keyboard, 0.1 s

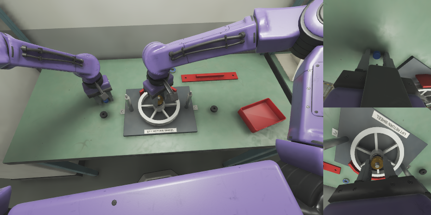R -10 504 317, 0 100 0, -76 0 -65, 34. L -254 582 364, 0 100 0, 90 0 44, 40. Base. Head -9 61. Camera 596, 0 87 48, 100 0 0

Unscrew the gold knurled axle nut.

R> q13 x10
